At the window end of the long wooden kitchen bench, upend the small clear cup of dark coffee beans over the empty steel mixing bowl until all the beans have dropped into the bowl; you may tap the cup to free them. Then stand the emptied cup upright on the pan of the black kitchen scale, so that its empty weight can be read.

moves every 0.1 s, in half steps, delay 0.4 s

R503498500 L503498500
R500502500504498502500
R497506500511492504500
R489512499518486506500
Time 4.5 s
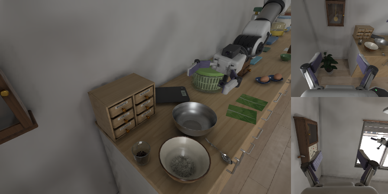C535 R540550336424519438564512424096e636496405 L517551183437524574576500565096e615494125

R483516499526482506500
R477522498531480508500
R476524497533478508500
R475528498533476508500
R476528499533478508500
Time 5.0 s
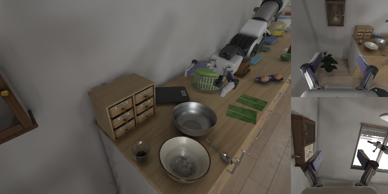C535 R538552336427522435569521430096e634494403 L517550183437524574576500565096e615494125

R476530499532478510500
R476530499532478510500
R476532499532478510500
R476532499533478508500
R474532501533480508500
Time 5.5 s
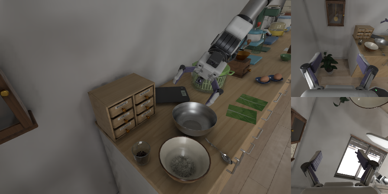C535 R531559335439537430578543454096e620485392 L517551183437524574576500565096e615494125

R474534501532480510500
R474536501532478510500
R474536501533478508500
R474534501533478508500
R474536501533478511500
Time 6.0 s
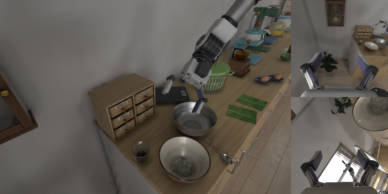C535 R524568335449552432580558485096e607482380 L517551183437524574576500565096e615494125

R474538501533478511500
R474538501532480510500
R476536499533480508500
R477536501533478508500
R477534501532478510500
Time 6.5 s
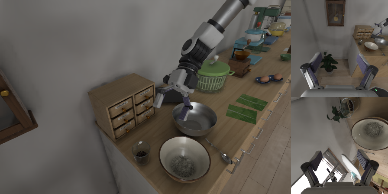C535 R516577335457567439574564519096e595483369 L517551183437524574576500565096e615494125

R479536502532478510500
R479536502532480510500
R479534502535478510500
R480534501535478510500
R481532503533478511500
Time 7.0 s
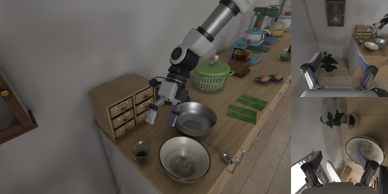C535 R510587334462579452563560550096e586486358 L517551183437524574576500565096e615494125

R481532503532478510500
R483528504532480510500
R484530503533478508500
R486528502533478511500
R487526503532478510500
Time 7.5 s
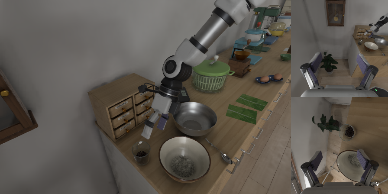C535 R504596335463588469545546576096e579491348 L517551183437524574576500565096e615494125

R490524503532478510500
R490522503535478510500
R493522504535480510500
R494516502529482510500
R497510503521486506500
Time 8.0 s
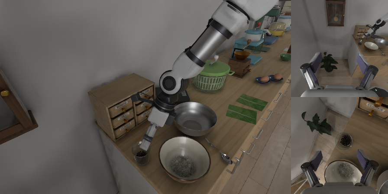C535 R499604335460591487525524594096e574495339 L517551183437524574576500565096e615494125

R500506503514490504500
hold
hold
hold
hold
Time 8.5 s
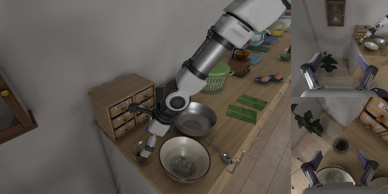C535 R497608335455589503509501600096e572498332 L517551183437524574576500565096e615494125

hold
R504498505
hold
hold
R504498502
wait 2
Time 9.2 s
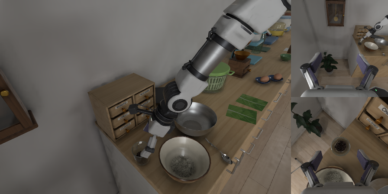C535 R497608336455589504507500600096e572498331 L517551183437524574576500565096e615494125

R495514504
R487532506
R480552507
R477560507
R481554503
R488540502
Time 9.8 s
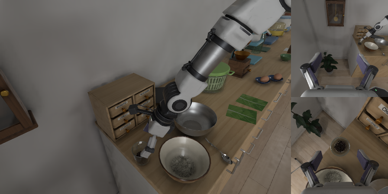C535 R496610336455589504507500600096e571499331 L517551183437524574576500565096e615494125

R494524502
R498512501
hold
R501500502
hold
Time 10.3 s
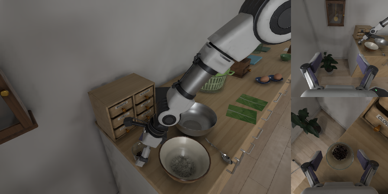C535 R491623337455589504508500600096e566512332 L517551183437524574576500565096e615494125

R503498503498500501464
hold
hold
hold
hold
R501500502
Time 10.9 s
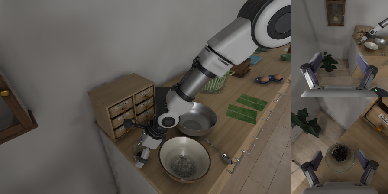C535 R491624337454589503507500600093e566514332 L517551183437524574576500565096e615494125

hold
R501500502500500500490
hold
hold
hold
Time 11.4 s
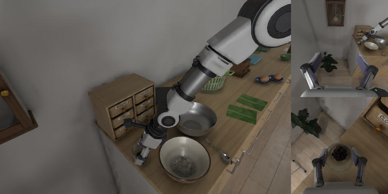C535 R491624337454589503508500600067e566514332 L517551183437524574576500565096e615494125

hold
R501490502
R501476502
R504442502
R507414502502502499500
R514398507502506499500
R521398509499514498500
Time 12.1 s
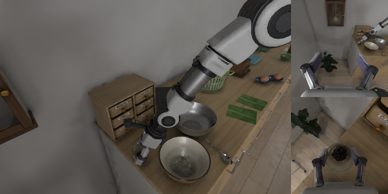C535 R491623337454589503508500600067e566514332 L517551183437524574576500565096e615494125

R531420515496524495500
R541442520495532491500
R549464524493534485500
R556474526489536483500
R563484528485534482500
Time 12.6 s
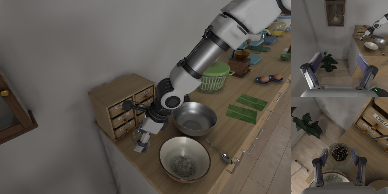C535 R493604337454589505512500599067e572497332 L517551183437524574576500565096e615494125

R570492530483532480500
R575496533482532481500
R578500534479532481500
R579502535477530482500
R582506535477528482500
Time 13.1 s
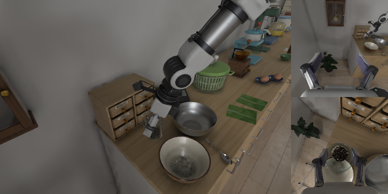C535 R505594343467594509540505592067e579487335 L517551183437524574576500565096e615494125

R585508536475528482500
R585508536473528484500
R584508534473528486500
R581508534473526486500
R578510534471524488500
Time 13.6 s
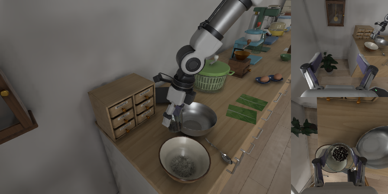C535 R524594351482598498563513576067e587482350 L517551183437524574576500565096e615494125

R574510532471524488500
R562510524477520491500
R544506515482516494500
R524502506490508495500
R510500502
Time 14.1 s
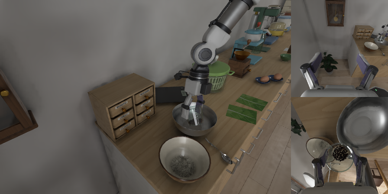C535 R544596359490597477580522555067e601484377 L517551183437524574576500565096e615494125

hold
hold
hold
hold
hold
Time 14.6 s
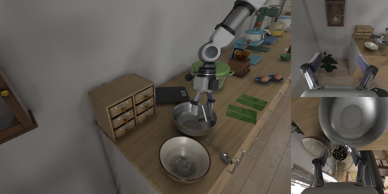C535 R553598362492593465587524543067e611490390 L517550183437524574576500565096e615494125

R500500500493506501500
R497500500486512499500
R496502501477518498500
R493502501470520499500
R493504501466522500500
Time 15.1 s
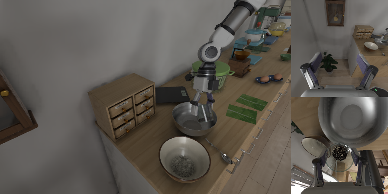C535 R553598362492593465587524543067e611490390 L517551183437524574576500565096e615494125

R493504501465524498500
R494504502466522500500
R491504502466522503500
R494506502464520504500
R494506502464520504500
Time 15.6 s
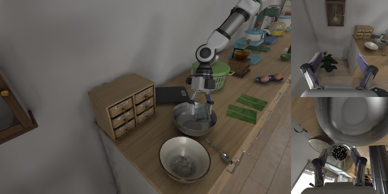C535 R551599362486585448593529524067e614497396 L517551183437524574576500565096e615494125

R495508504463518505500
R495508504464518507500
R495506504465518508500
R497502505464516510500
R498496507462516511500
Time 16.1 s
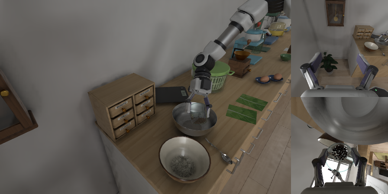C535 R548601362474565429594533496067e616507403 L517551183437524574576500565096e615494125

R499490508462514511500
R499486508463512513500
R501484507462512514500
R502480509462510514500
R505474509462508514500
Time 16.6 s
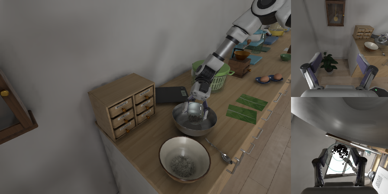C535 R546602364459537417589535471067e615518406 L517551183437524574576500565096e615494125

R506466510463506515500
R506460510462506517500
R508458512460504518500
R508460512462502517500
R508466509469500513500
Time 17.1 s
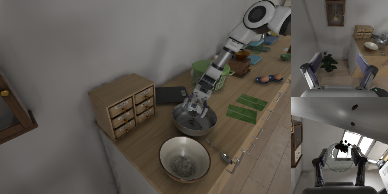C535 R546598367448505414582532452067e611526405 L517551183437524574576500565096e615494125

R507474505476500509500
R507484502487500506500
hold
hold
hold
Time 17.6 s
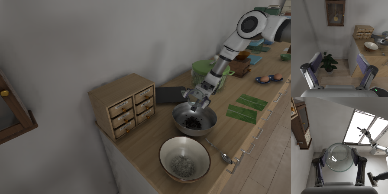C535 R547589370447472420576526440067e605531403 L517551183437524574576500565096e615494125

hold
hold
R502498496
hold
hold
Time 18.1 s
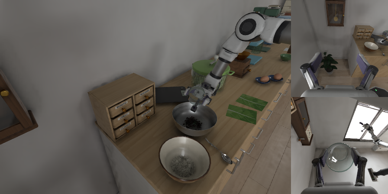C535 R548587371448466422575524439067e604532402 L517551183437524574576500565096e615494125

hold
R501498502507498499500
R500500503517498499500
R501500507528496500500
R501500510536496499500
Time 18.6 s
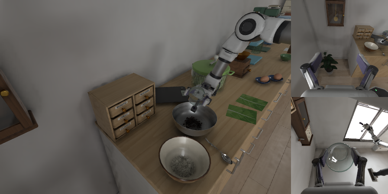C535 R548587370448466422575524439067e604532402 L517551183437524574576500565096e615494125

R499500514540494498500
R497502518541494496500
R497502524541494496500
R495502528541496496500
R493500535541496496500
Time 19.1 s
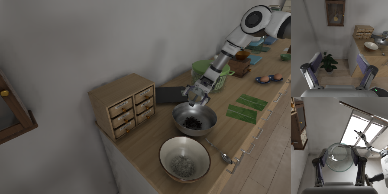C535 R547587372449483415577535447067e609528405 L517551183437524574576500565096e615494125

R491500539543494498500
R489502543543494498500
R489502546541494496500
R487502550541494496500
R487502553540494498500
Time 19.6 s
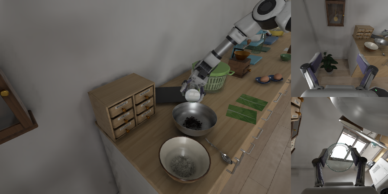C535 R545588379454516413580549466067e620522409 L517551183437524574576500565096e615494125

R487504558541494496500
R485504560541496496500
R483504561543496498500
R485504563541494499500
R485506563541494496500
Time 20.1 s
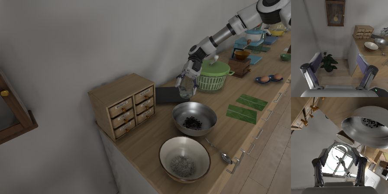C535 R542590392459547422583555490067e622517408 L517551183437524574576500565096e615494125

R485506563541494496500
R483508561541496496500
R486508561541494496500
R487510558541494496500
R485510557543494498500
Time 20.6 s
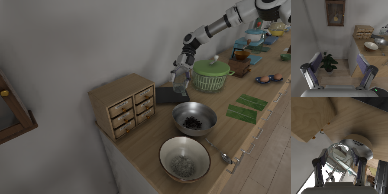C535 R537591409464573442584552513067e617513405 L517551183437524574576500565096e615494125

R487512553543494498500
R489512552543494498500
R490512547543496498500
R491514542543496498500
R493516538541494496500
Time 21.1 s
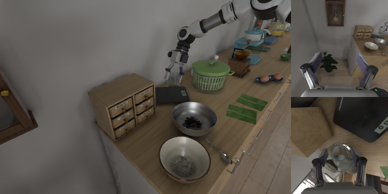C535 R533594425468590470584542535067e610512401 L517551183437524574576500565096e615494125

R493518535541494496500
R495520531541494496500
R495524528541496496500
R495534528543496498500
R495544525540494498500
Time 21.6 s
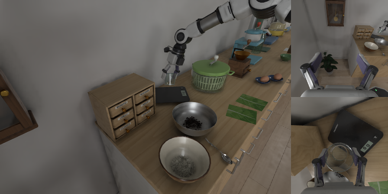C535 R530598437471596502583524551067e607510398 L517551183437524574576500565096e615494125

R499564517527496498500
R501578510514498498500
R503570503
R504550499
R506528495
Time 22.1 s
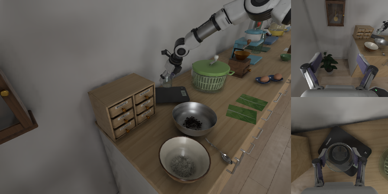C535 R528606445472590533581503559067e601512395 L517551183437524574576500565096e615494125

R506514495
hold
hold
hold
R504502499500500500529
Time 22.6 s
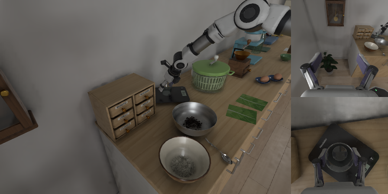C535 R528619446473589537580500559067e595521393 L517551184437524574576500565096e615494125

hold
hold
hold
R503496497
R506486495
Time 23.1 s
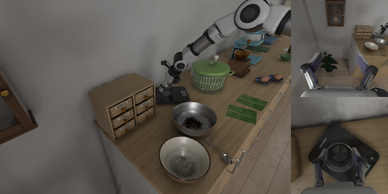C535 R528619446473589537580500560073e595521393 L517551183437524574576500565096e615494125

R508474491
R514448483
R521426475
R527412470
R528412466
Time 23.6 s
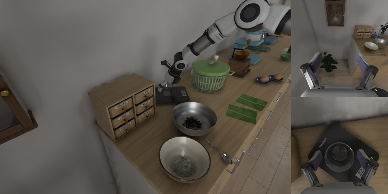C535 R528618445473589537580500559096e595521393 L517551183437524574576500565096e615494125

R530414464
R528418466
R525432471
R520450478
R512472487
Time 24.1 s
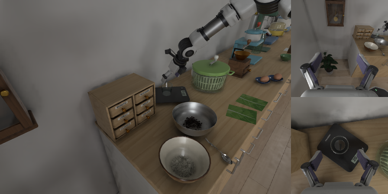C535 R533600438472589537580501560096e607506397 L517550183437524574576500565096e615494125

hold
hold
hold
hold
hold
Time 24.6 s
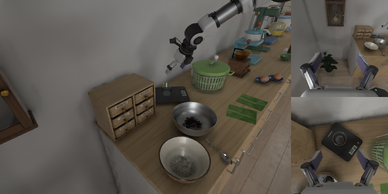C535 R537587433472589537580500560096e619498400 L517551183437524574576500565096e615494125

hold
hold
hold
hold
hold
hold
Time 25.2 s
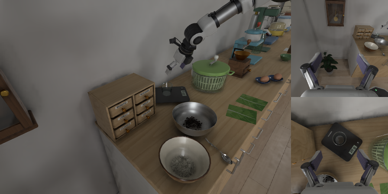C535 R537587433473589536580500560096e619498400 L517551183437524574576500565096e615494125

hold
hold
hold
hold
hold
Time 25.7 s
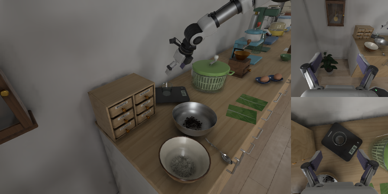C535 R537587433473589536580500560096e619498400 L517551183437524574576500565096e615494125

done
